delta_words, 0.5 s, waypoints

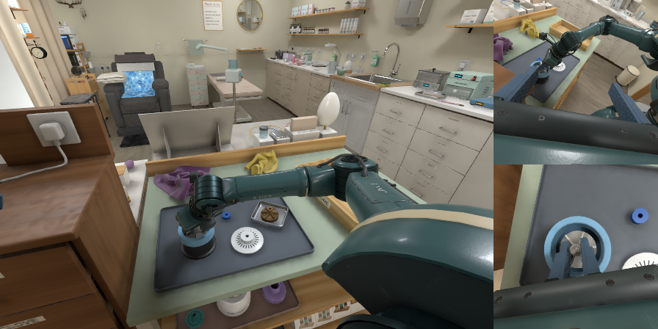R -146 466 443, -32 86 39, 77 0 64, 16. L -300 183 171, 76 35 54, 61 -10 -79, 110. Base. Camera 1355, 0 51 86, 100 0 0

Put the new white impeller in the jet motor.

R right 1 up 5 cw 1 open 20 L right 0 B500500500
